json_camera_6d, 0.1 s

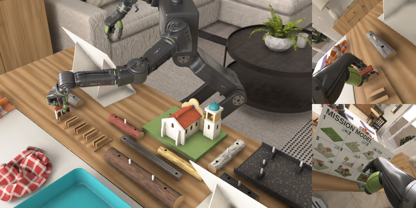R -215 -342 1905, -1 82 57, -90 25 -37, 22, tips 15 21 124, 15 73 125, 6 43 74, -10 40 66, -21 39 60. L -423 20 1671, 1 82 57, 73 39 -57, 6, tips 15 -34 124, 24 -55 126, 6 -55 126, -10 -40 66, -22 -39 60. Base. Camera 1789, 0 -82 -57
{"right": {"position": [-0.215, -0.342, 1.905], "rotation": [0.444, 0.514, -0.734, -0.896, 0.247, -0.369], "gripper": 0.022, "thumb": [0.015, 0.021, 0.124], "index": [0.015, 0.073, 0.125], "middle": [0.006, 0.043, 0.074], "ring": [-0.010, 0.040, 0.066], "little": [-0.021, 0.039, 0.060]}, "left": {"position": [-0.423, 0.020, 1.671], "rotation": [0.689, -0.415, 0.595, 0.725, 0.387, -0.570], "gripper": 0.006, "thumb": [0.015, -0.034, 0.124], "index": [0.024, -0.055, 0.126], "middle": [0.006, -0.055, 0.126], "ring": [-0.010, -0.040, 0.066], "little": [-0.022, -0.039, 0.060]}, "base": [0.000, 0.000, 0.000]}

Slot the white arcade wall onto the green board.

{"right": {"position": [-0.215, -0.342, 1.905], "rotation": [0.443, 0.515, -0.734, -0.896, 0.246, -0.369], "gripper": 0.022, "thumb": [0.015, 0.020, 0.124], "index": [0.015, 0.073, 0.125], "middle": [0.006, 0.043, 0.074], "ring": [-0.010, 0.040, 0.066], "little": [-0.021, 0.039, 0.060]}, "left": {"position": [-0.423, 0.021, 1.671], "rotation": [0.688, -0.415, 0.595, 0.725, 0.387, -0.569], "gripper": 0.002, "thumb": [0.015, -0.038, 0.123], "index": [0.023, -0.052, 0.125], "middle": [0.006, -0.053, 0.125], "ring": [-0.010, -0.040, 0.066], "little": [-0.021, -0.039, 0.060]}, "base": [0.000, 0.000, 0.000]}
